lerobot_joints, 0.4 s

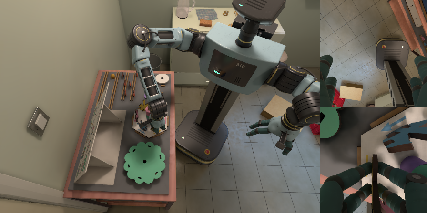R joints -64 144 45 106 -75 62 -6, 449 -192 68, -3 -6 -100, -45 -89 7, 0, tips 18 -7 130, 19 9 130, -19 8 130, -19 -8 130. L joints 112 68 -80 122 -66 111 -31, 355 254 307, 0 0 -100, 0 -100 0, 112, tips 19 66 131, 19 -66 131, -19 -66 131, -19 66 131. Torso joints 731. Base. Camera 790 59 936, -45 -30 -84, -55 83 0
{"right_j1.pos": -63.6, "right_j2.pos": 143.8, "right_j3.pos": 44.6, "right_j4.pos": 105.9, "right_j5.pos": -75.5, "right_j6.pos": 61.6, "right_j7.pos": -6.1, "right_grip.pos": 0, "right_thumb_x.pos": 18.3, "right_thumb_y.pos": -6.6, "right_thumb_z.pos": 129.9, "right_index_x.pos": 18.6, "right_index_y.pos": 9.2, "right_index_z.pos": 129.8, "right_middle_x.pos": -18.6, "right_middle_y.pos": 7.6, "right_middle_z.pos": 130.3, "right_ring_x.pos": -18.6, "right_ring_y.pos": -8.1, "right_ring_z.pos": 130.3, "left_j1.pos": 111.5, "left_j2.pos": 68.3, "left_j3.pos": -79.9, "left_j4.pos": 122.2, "left_j5.pos": -66.0, "left_j6.pos": 110.6, "left_j7.pos": -31.0, "left_grip.pos": 100, "left_thumb_x.pos": 18.6, "left_thumb_y.pos": 66.1, "left_thumb_z.pos": 131.0, "left_index_x.pos": 18.6, "left_index_y.pos": -66.1, "left_index_z.pos": 131.0, "left_middle_x.pos": -18.6, "left_middle_y.pos": -66.1, "left_middle_z.pos": 131.0, "left_ring_x.pos": -18.6, "left_ring_y.pos": 66.1, "left_ring_z.pos": 131.0, "t1.pos": 730.7, "forward.pos": 0.0, "left.pos": 0.0, "turn_left.pos": 0.0}

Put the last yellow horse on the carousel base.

{"right_j1.pos": -63.3, "right_j2.pos": 143.7, "right_j3.pos": 44.5, "right_j4.pos": 106.3, "right_j5.pos": -75.5, "right_j6.pos": 61.6, "right_j7.pos": -6.0, "right_grip.pos": 19, "right_thumb_x.pos": 18.3, "right_thumb_y.pos": -19.1, "right_thumb_z.pos": 130.1, "right_index_x.pos": 18.6, "right_index_y.pos": 21.4, "right_index_z.pos": 130.2, "right_middle_x.pos": -18.6, "right_middle_y.pos": 19.2, "right_middle_z.pos": 130.7, "right_ring_x.pos": -18.6, "right_ring_y.pos": -19.2, "right_ring_z.pos": 130.6, "left_j1.pos": 111.6, "left_j2.pos": 68.3, "left_j3.pos": -79.8, "left_j4.pos": 122.3, "left_j5.pos": -65.9, "left_j6.pos": 110.6, "left_j7.pos": -30.9, "left_grip.pos": 100, "left_thumb_x.pos": 18.6, "left_thumb_y.pos": 66.1, "left_thumb_z.pos": 131.0, "left_index_x.pos": 18.6, "left_index_y.pos": -66.1, "left_index_z.pos": 131.0, "left_middle_x.pos": -18.6, "left_middle_y.pos": -66.1, "left_middle_z.pos": 131.0, "left_ring_x.pos": -18.6, "left_ring_y.pos": 66.1, "left_ring_z.pos": 131.0, "t1.pos": 730.5, "forward.pos": 0.0, "left.pos": -0.1, "turn_left.pos": 0.0}
